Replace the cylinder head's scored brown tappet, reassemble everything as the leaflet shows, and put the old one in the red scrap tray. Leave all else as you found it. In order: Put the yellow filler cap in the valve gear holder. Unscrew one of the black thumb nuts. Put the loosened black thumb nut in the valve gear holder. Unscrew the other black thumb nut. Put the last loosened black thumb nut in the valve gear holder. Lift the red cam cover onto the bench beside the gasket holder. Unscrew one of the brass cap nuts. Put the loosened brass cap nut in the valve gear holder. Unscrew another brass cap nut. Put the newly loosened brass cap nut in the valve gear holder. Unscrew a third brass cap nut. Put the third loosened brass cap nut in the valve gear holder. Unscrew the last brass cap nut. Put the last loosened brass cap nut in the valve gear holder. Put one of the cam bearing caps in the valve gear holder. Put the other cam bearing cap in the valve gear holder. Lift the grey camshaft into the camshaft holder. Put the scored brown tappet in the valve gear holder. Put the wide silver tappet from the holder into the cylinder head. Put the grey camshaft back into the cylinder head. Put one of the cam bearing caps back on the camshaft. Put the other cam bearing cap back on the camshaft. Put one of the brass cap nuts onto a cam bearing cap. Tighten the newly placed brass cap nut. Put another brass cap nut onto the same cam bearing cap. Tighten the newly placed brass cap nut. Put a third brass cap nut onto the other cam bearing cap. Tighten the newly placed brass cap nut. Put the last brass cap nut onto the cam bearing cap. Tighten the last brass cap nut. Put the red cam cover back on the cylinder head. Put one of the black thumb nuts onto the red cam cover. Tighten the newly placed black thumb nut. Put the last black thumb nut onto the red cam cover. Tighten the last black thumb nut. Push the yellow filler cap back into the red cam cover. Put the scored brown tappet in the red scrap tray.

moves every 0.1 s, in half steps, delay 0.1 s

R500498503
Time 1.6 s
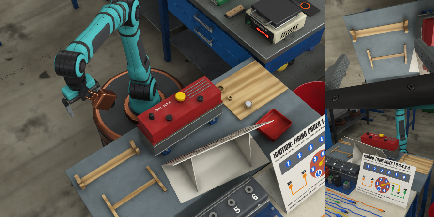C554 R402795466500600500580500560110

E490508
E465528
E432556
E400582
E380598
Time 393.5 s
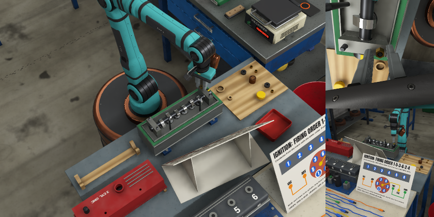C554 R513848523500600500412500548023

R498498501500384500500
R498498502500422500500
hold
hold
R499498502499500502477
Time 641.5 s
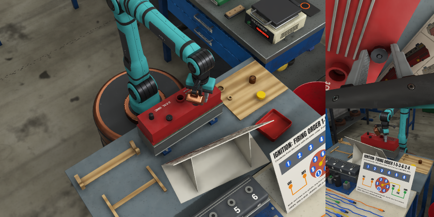C554 R511841502500600500599500486037

R498498502500370500500
R498498502500372500500
R499498502500372500500
R499498502498370499500
R499498501499370499500
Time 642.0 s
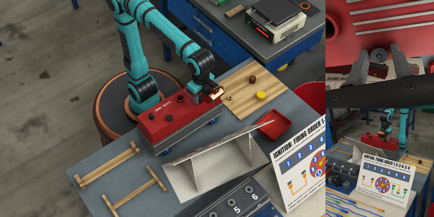C554 R511841502500600500571500571037

R498498501500370500500
R498498501500372500500
R500498500500370500500
R498496502500370500500
R500496502500370500500
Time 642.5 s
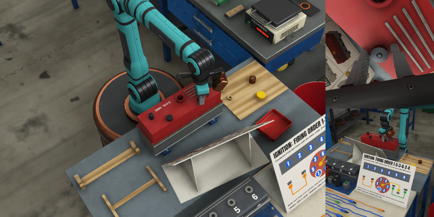C554 R511841502500600499476501597037

R499498502500370500500
R499498502500370500500
R498498501501372502500
R498498501501372502500
R499498502500370500500
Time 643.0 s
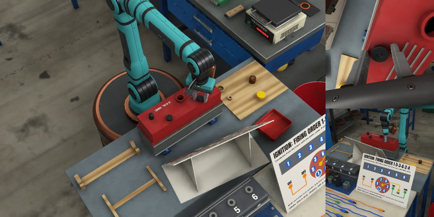C554 R511841502501600500404501529037

R498498502498394500500
R498498502498438500500
hold
hold
R499498502500500500463
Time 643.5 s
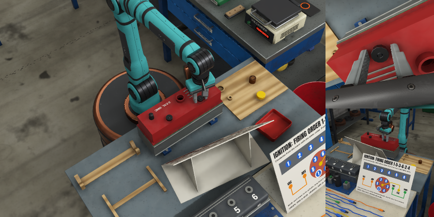C554 R511841502500600500407500462037

hold
hold
hold
R501498503500524500500
R501498503500566500500
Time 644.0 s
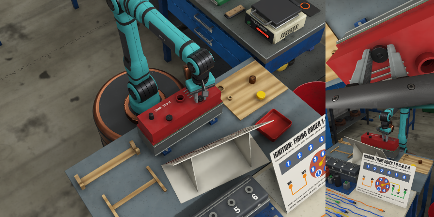C554 R511841502500600500407500462027

R501498503500602500500
R500498502500620500500
R500498502500624500500
R500498502500624500500
R501498502500624500500
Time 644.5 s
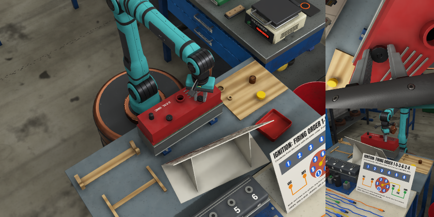C554 R511841502500600500406500533027

R499498503502624499500
R500498503501624499500
R500498503501624498500
R501498503500624500500
R499498502500624500500
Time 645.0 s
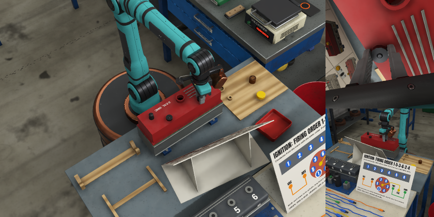C554 R511841501500600500475500597027

R500498502500622500500
R500498502500622500500
R501498502500624500500
R499498503500624500500
R500498503500618500500
